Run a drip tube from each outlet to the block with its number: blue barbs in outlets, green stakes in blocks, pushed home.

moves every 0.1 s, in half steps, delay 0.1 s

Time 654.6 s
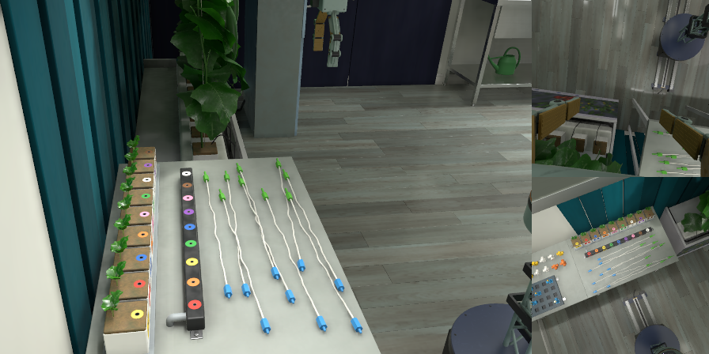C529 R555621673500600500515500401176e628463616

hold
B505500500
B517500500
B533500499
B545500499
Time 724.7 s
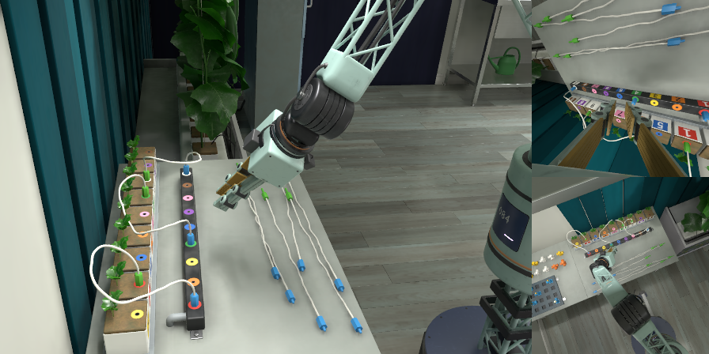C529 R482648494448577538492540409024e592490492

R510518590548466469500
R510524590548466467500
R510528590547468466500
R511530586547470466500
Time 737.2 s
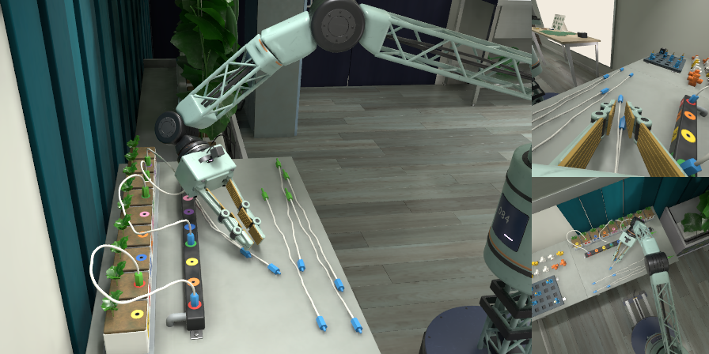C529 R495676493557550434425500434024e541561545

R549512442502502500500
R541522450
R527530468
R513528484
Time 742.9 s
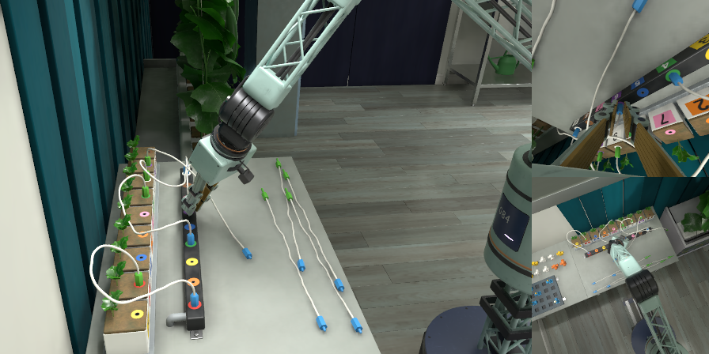C529 R459673522461586533436500423015e568511511

R500506502
R500502500500500498500
R500500500500500498500
hold
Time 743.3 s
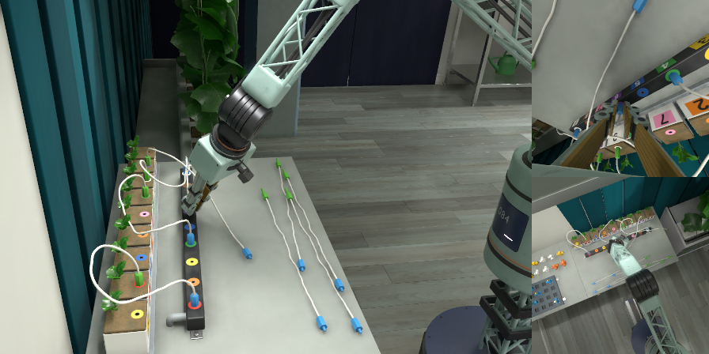C529 R459673522462587532436500423015e568511511

hold
hold
R500500500500500500510
R500500502500500502509
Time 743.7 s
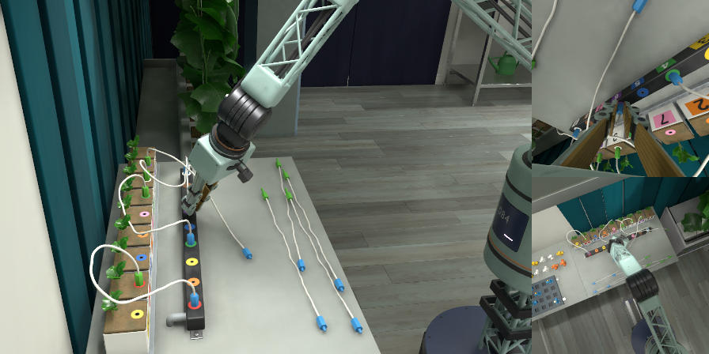C529 R459673522462587532436500423015e568511511

R500500500
R500500500500500500500
R501498498
R509482494
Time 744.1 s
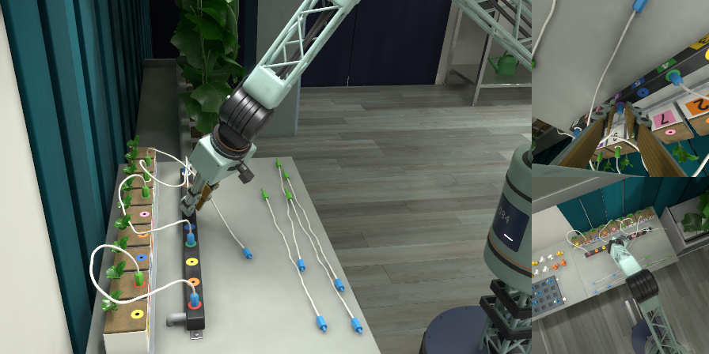C529 R459673522461586532436500423024e568511511

R517462487502496500500
R530438478513480495500
R537424476526464489500
R537424476535454483500
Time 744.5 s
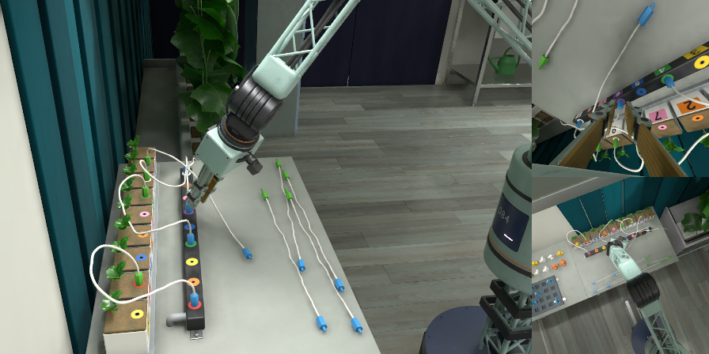C529 R464663519460585534444506417024e573505510

R537432484538452480500
R537444493540452478500
R538450505540454478500
R536474522541458473500
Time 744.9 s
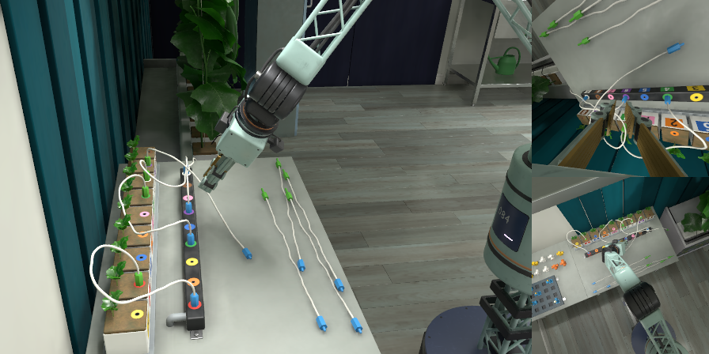C529 R473648516457580542482538409024e584493505

R533496533542460469500
R530516538543460465500
R526522539541462465500
R524526537540464463500
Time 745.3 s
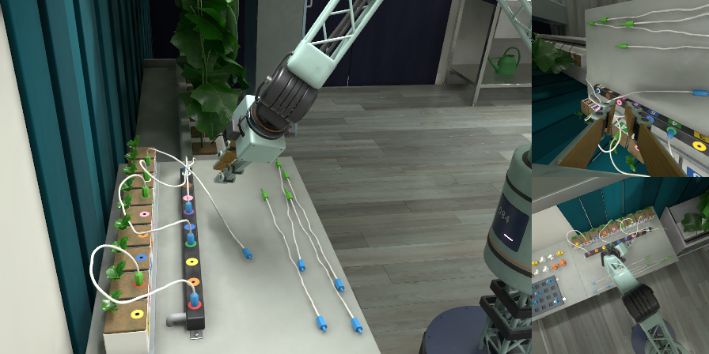C529 R479650524461576552520562424024e584494503

R524528537540466463500
R523530535540466461500
R523530533537466460500
R523530533537466458500
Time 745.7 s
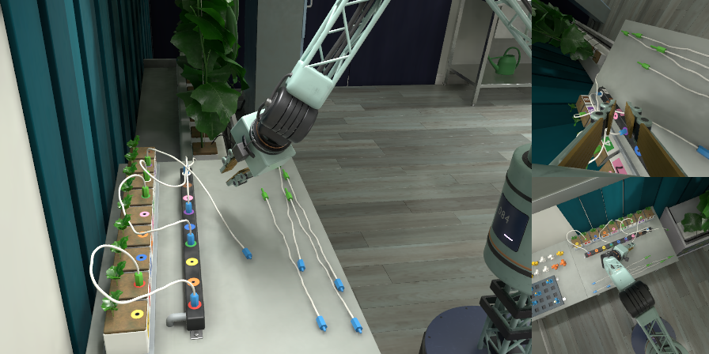C529 R484655530466571561551569449024e580499501

R523530533537466458500
R523528533536468456500
R522528532534470456500
R522530532534470454500
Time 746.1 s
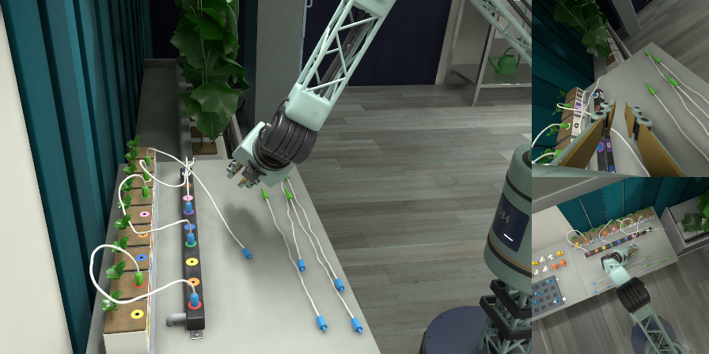C529 R489661538471564572583554486024e574508498

R523530533533472452500
R521528534533472452500
R518530537531474453500
R514532538530478453500
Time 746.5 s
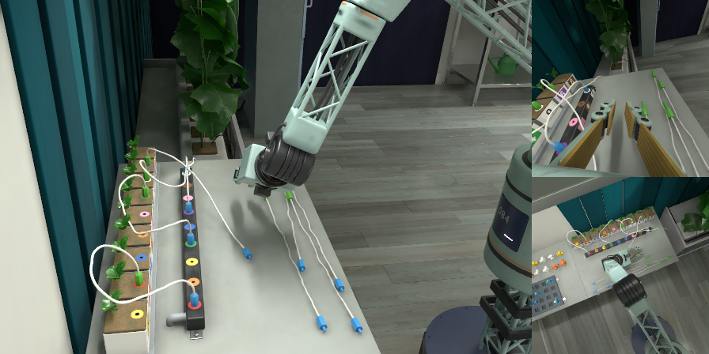C529 R493667545476555580597521514024e568517496

R508536539525484459500
R503528528515492476500
R500514516506496492500
R500506506
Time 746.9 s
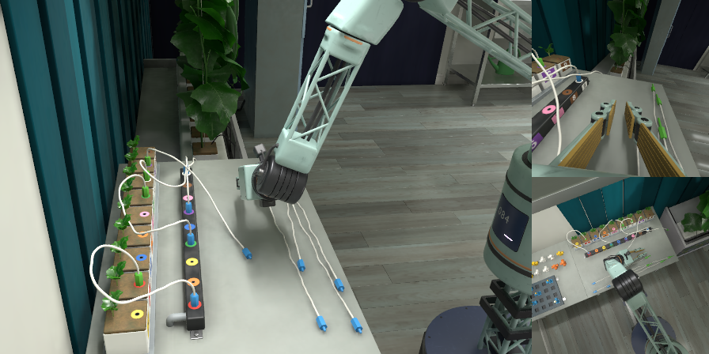C529 R494673551480550584597499523024e562526497

R500502502
hold
hold
R500486500
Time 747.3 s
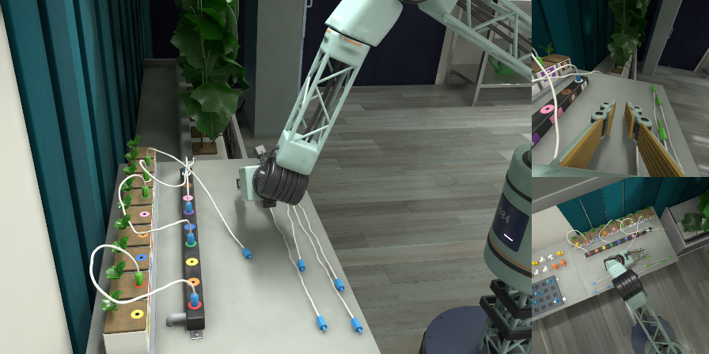C529 R494673552480550584597500524024e562526497

R500472498
R503460487
R506464474
R507484469500502500500
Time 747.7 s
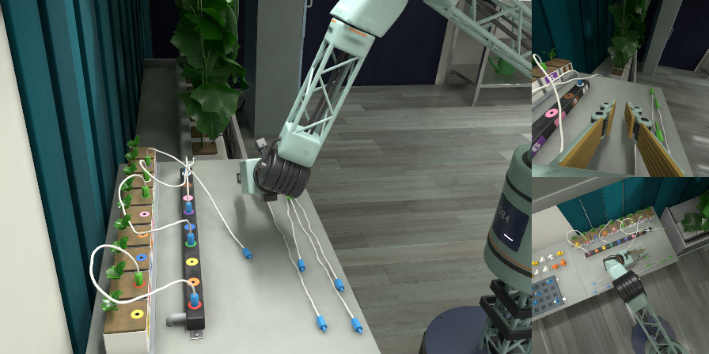C529 R495667549479550584597500524024e566520496

R506510474
R503522487
R502514500
hold
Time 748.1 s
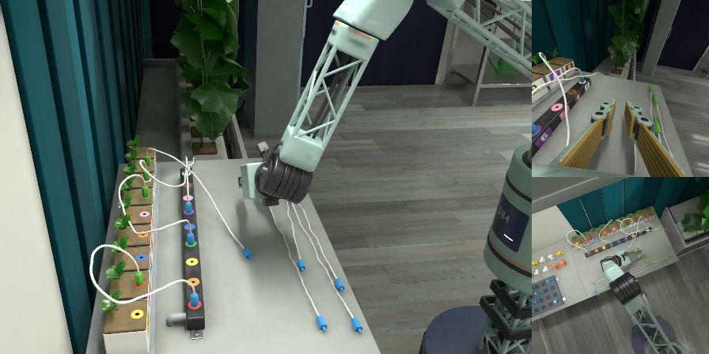C529 R496669546480550584597500523024e565522493

hold
hold
R500490500497502503500
R501480498491504506500
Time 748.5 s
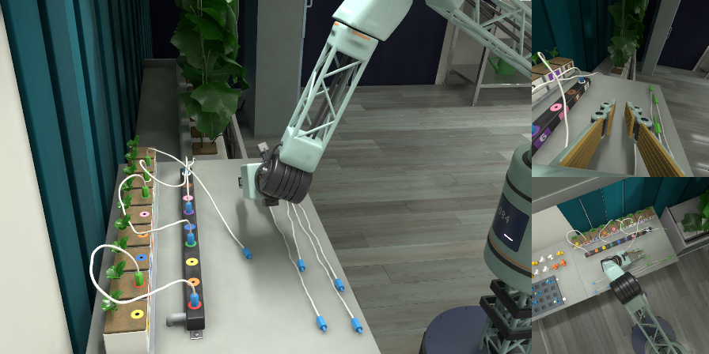C529 R496668546480550584597501523024e566522494

R503472497481512513500
R507476494470522520500
R508480492461530526500
R513484484457536527500
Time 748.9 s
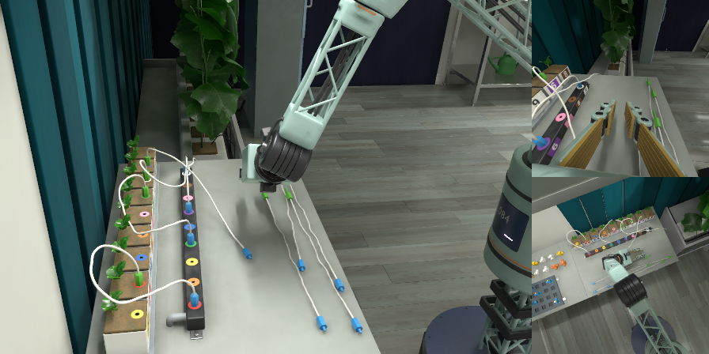C529 R497664545483560578598514511024e569514497

R516490482454540524500
R515496478454544522500
R515502476453546520500
R512508472454548516500
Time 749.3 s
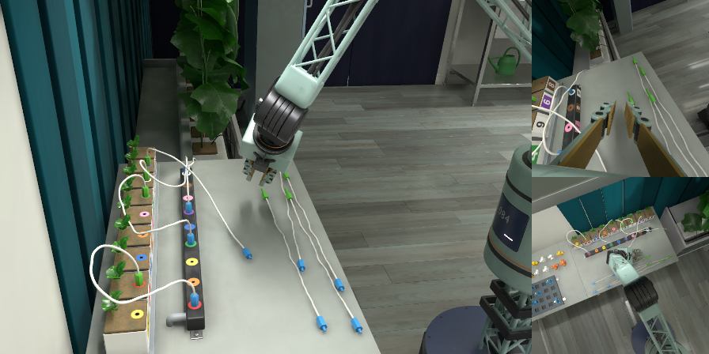C529 R500662540491581558590532471024e577500509

R509512471456550513500
R505514472457552509500
R503514472458554506500
R499512471459554502500
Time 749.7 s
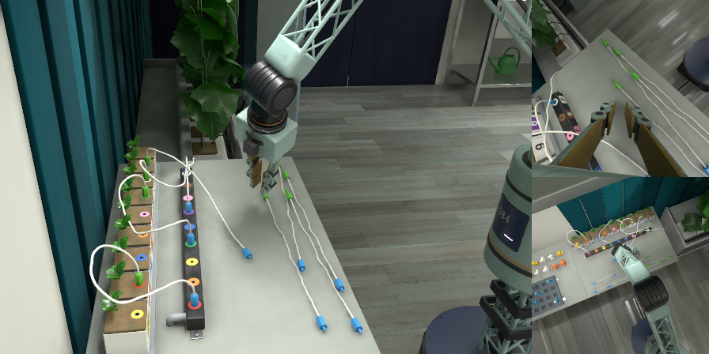C529 R502665534500594535569525432024e578496519

R495514470461554500500
R491514473462556497500
R487514474463558493500
R485512475465556490500
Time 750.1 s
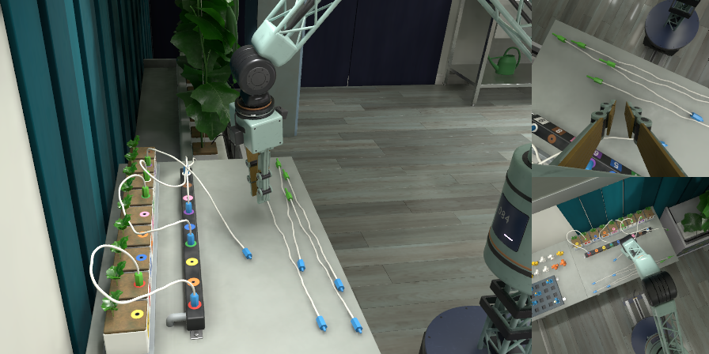C529 R500667528510599509536505407024e574499529

R482514476466556486500
R482510476467556482500
R478510479467556477500
R476510479469554475500
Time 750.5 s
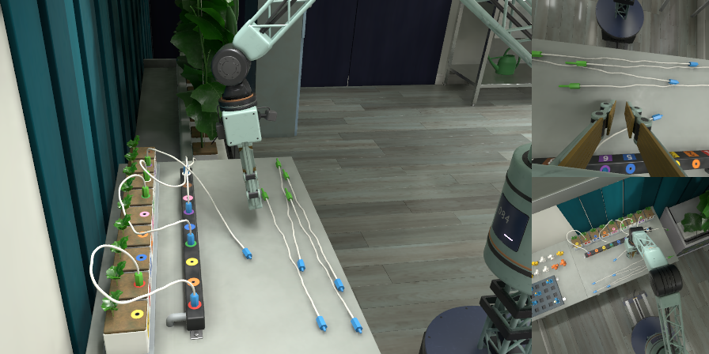C529 R496669524520596482495483402024e567508539

R474510480470552470500
R474508480471552468500
R472508480474550463500
R472508480475546459500
